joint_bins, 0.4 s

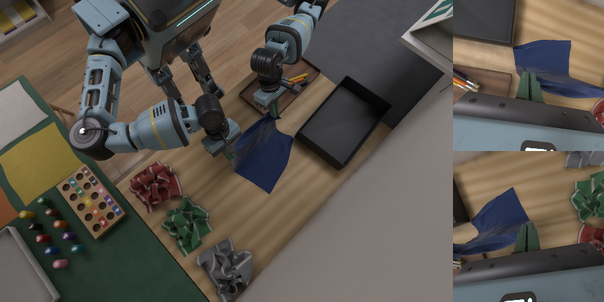R joints 114 50 -84 113 -109 85 -113, 539 -227 194, 38 0 -92, -5 -100 -2, 2. L joints 112 12 -83 95 67 -93 81, 536 -9 192, 37 -1 -93, 0 -100 1, 3. Torso joints 425. Base. Camera 721 -421 1004, -23 23 -94, 70 71 0

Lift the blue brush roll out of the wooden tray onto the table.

116 136 118 148 130 127 141 0 114 131 121 146 134 127 145 9 129 128 128 128
